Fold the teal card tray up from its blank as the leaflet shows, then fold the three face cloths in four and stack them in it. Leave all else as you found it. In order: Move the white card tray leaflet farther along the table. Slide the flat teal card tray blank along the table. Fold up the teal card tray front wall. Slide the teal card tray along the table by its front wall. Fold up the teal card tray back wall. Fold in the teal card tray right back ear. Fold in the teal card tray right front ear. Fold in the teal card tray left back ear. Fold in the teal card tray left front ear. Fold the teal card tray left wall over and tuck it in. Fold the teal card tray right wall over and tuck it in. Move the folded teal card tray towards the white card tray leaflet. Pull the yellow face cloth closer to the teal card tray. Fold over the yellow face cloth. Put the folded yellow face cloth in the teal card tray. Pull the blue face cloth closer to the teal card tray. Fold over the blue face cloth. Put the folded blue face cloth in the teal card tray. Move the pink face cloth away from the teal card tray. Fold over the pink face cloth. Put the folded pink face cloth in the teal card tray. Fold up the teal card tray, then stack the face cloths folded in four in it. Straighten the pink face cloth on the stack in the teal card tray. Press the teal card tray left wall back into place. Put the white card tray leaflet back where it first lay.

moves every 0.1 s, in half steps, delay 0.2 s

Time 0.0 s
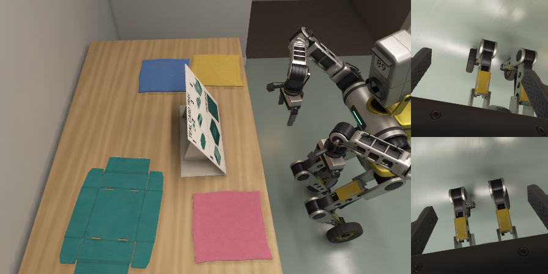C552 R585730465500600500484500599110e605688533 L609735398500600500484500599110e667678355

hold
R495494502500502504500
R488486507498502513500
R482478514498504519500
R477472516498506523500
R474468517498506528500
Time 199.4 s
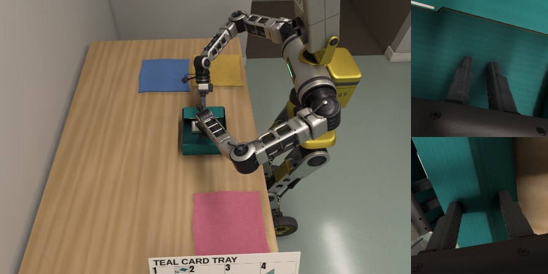C552 R500759495503583445496555583046e540697581 L501775472498594535600500506019e536704392

R497514501526500501500
R497514501527500499500
R499514502527500499500
R498514504526500501500
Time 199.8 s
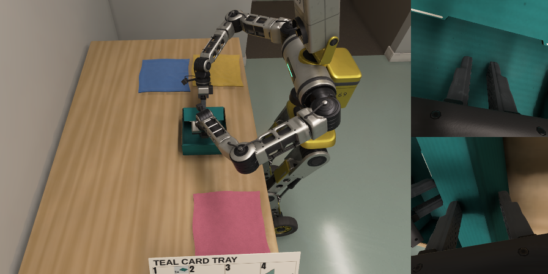C552 R500761495502592460495540592046e534694576 L501775472498594535600500506019e536704392

R498514504526500501500
R496512503525500499500
R496512505522500499500
R497510505520500500500
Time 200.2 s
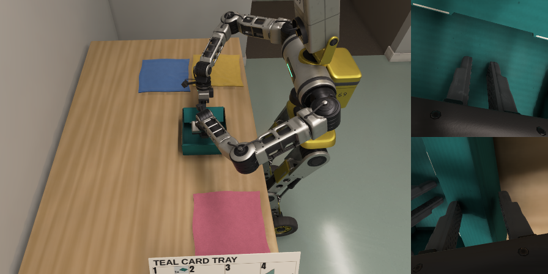C552 R500763495501598478495522597046e529692569 L501775472498594535600500506019e536704392

R497508505515500501500
R497508505509500500500
R496506503504500500500
hold
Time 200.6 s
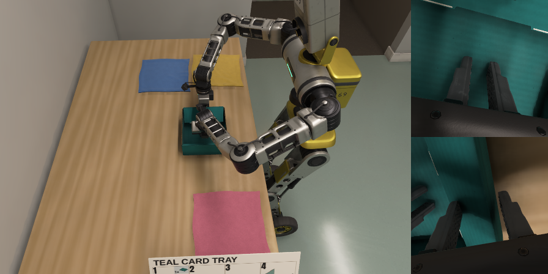C552 R500764495500599490495510599046e527691565 L501775472498594535600500506019e536704392

R496504503
hold
R496504503503500499487
R496506503
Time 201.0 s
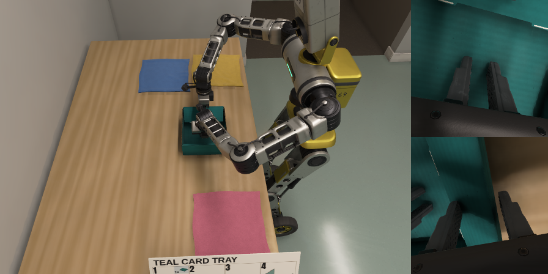C552 R500764495500600491494509599046e527691565 L501775472498594535600500506019e536704392

R496510503504500500500
R496512503504500500500
R496514505507500499500
R497516507509500500500
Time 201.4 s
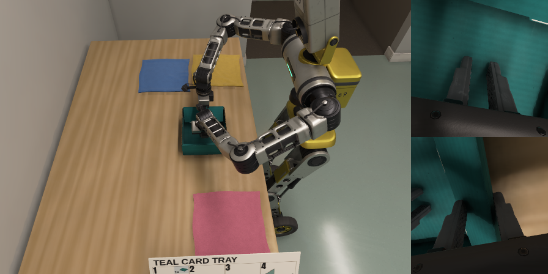C552 R500765495500600494494506600033e526691564 L501775472498594535600500506019e536704392

R497518507509500500500e493494488
R497516507e495498491
R496510509504502500500
R497508507
